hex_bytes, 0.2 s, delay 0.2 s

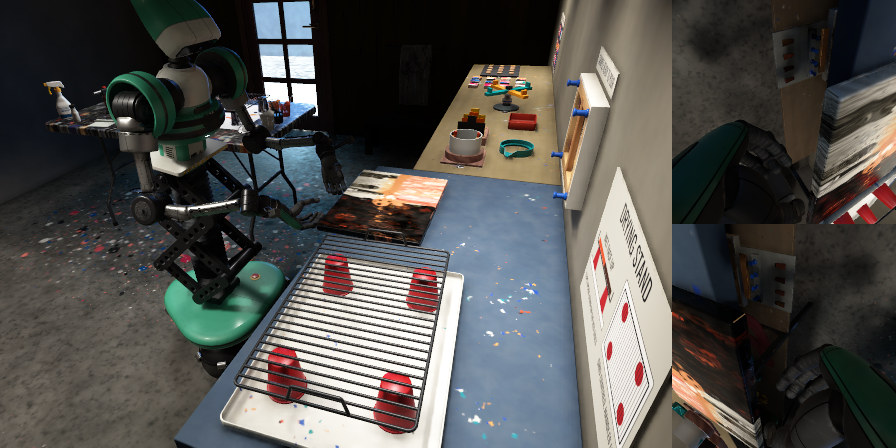R -90 650 1160, 82 -11 57, 18 98 -8, 35, tips 15 22 124, 21 72 125, 4 72 126, -12 73 121, -28 75 109. L -18 651 1341, 16 -11 -98, -18 -98 8, 36, tips 15 -21 125, 21 -72 125, 4 -73 125, -13 -73 121, -27 -75 109. Base. Camera 1480, -3 52 85, 100 5 0

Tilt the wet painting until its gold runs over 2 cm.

8D283487D800800800A158008008008008008008008008008008008008008008008E27C68878008008009F6800800800800800800800800800800800800800800800800800800
